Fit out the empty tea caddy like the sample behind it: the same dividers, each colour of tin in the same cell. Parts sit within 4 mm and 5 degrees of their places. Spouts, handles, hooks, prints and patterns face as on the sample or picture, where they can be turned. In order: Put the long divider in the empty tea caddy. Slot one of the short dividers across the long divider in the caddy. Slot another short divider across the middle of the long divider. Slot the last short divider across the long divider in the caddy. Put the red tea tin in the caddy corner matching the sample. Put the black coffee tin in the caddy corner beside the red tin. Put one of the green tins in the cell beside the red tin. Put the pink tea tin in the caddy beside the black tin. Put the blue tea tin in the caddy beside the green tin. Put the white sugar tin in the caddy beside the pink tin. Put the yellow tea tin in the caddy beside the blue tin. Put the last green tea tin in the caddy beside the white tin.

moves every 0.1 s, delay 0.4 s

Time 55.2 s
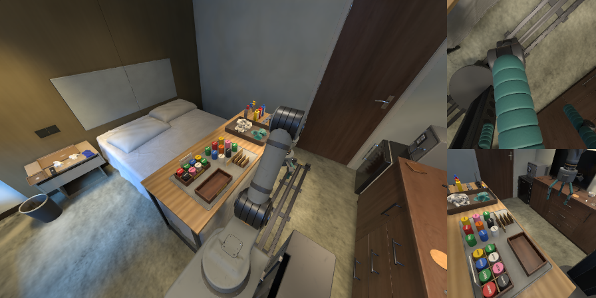C541 R574670385500600500561500579128e548558347

hold
B500497500
B500488500
B500475500
B501463500
B501453500
B500445500
B500440499
B501437499
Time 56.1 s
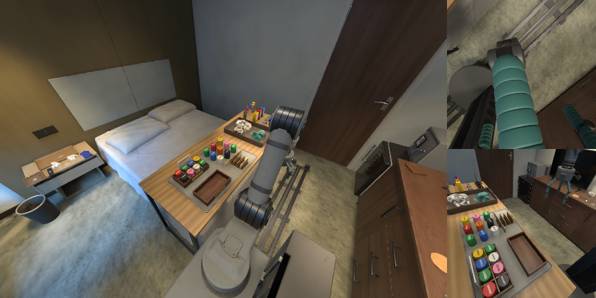C541 R574670385500600500561499579128e547558346

B501436500
B501437500
B501440500
B501447500
B501456500
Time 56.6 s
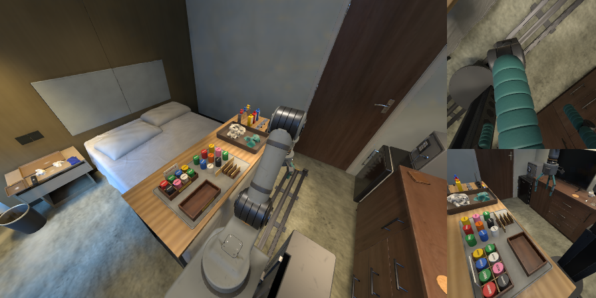C541 R574670385500600500561500579128e546558344

B500466499
B500477500
B500489500
hold
hold
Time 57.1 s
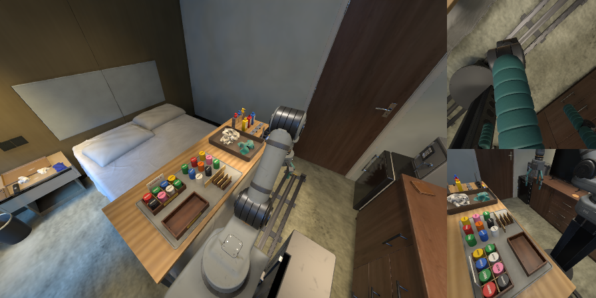C541 R573671385500600500561500579128e547559344

hold
hold
hold
hold
hold
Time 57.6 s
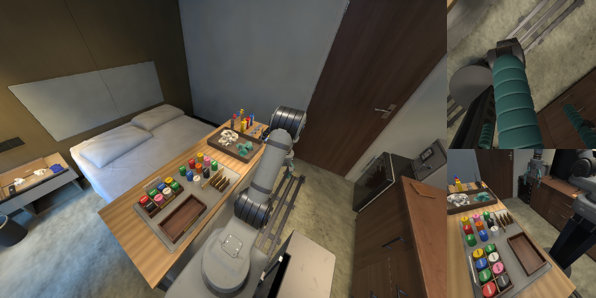C541 R574670385500600500561500579128e549559347

R493500502500503500460
R486500505500506500460
R474500509500511500460
R464500512500515500460
R459500514500518500460
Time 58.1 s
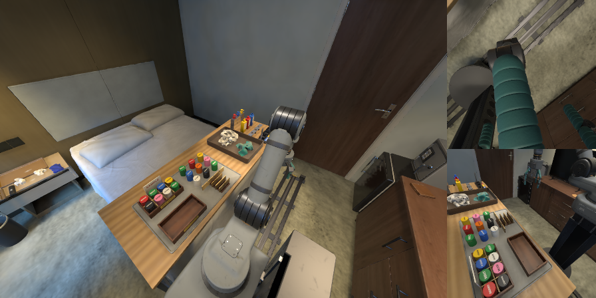C541 R573670385500600500561500579128e548558347

R458500514500519500460
R458500514500518500460
R458500514500518500460
R458500514500518500460
R458500514500519501460
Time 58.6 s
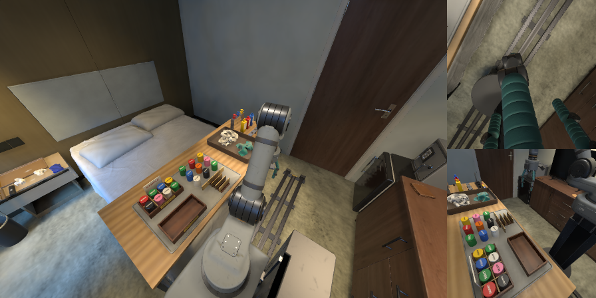C541 R556670391500600500580500560092e538557350

R458501514500519501468
R458501514500518500500
R458502514500518500500
R458503514500518500500
R459504515501518500500
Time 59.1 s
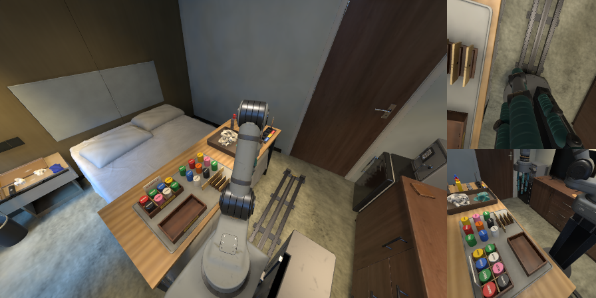C541 R534670399500600500596500529047e523557355

R459506514501518501500
R459508514500519501500
R459510514500519500500
R460514514501518500500
R461517513501518500500
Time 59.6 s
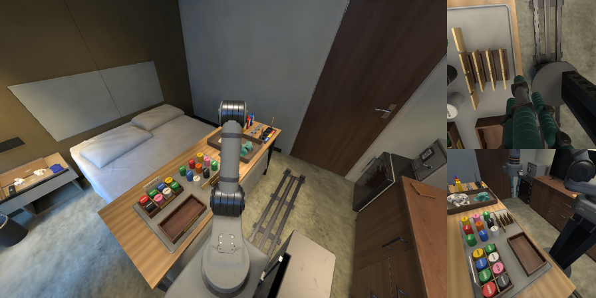C541 R511672406501600500600499496029e508559361

R466522512501518500500
R470527511501518501500
R477531508501517501500
R485531505500515500500
R493524503501511500500
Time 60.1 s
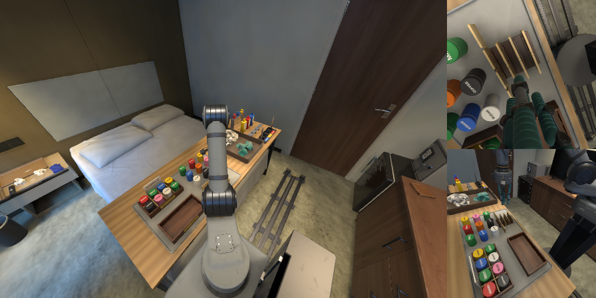C541 R489679414501600499592499462029e493565368

R498515501501507500500
R500506500
hold
R500500500
hold
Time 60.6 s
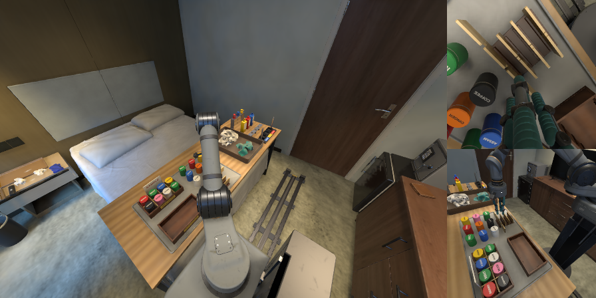C541 R480694417500600500579499439029e485576376

R500501500
R498504501
R496509501
R495517501
R495524501
R497528501
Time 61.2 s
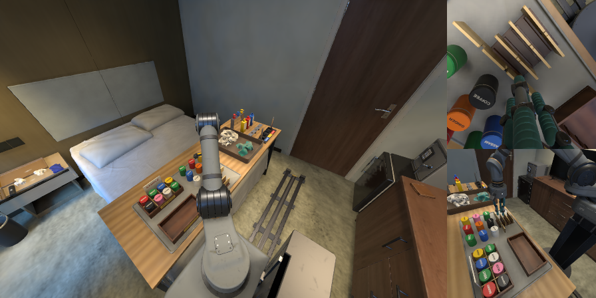C541 R480696417500600500578500438029e485577377

R499529501
R500526500501499501500
R500522500
R500515500
R500509500500500500471
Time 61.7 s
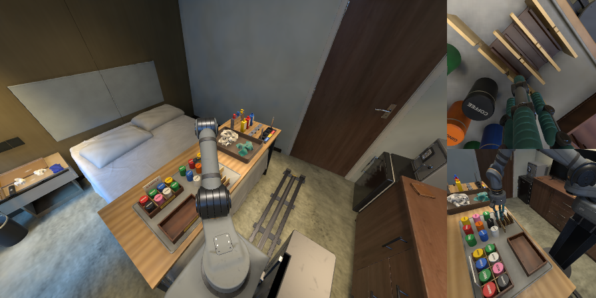C541 R478707417500600499578499438029e483585381

R500504500
R500502500
hold
hold
hold
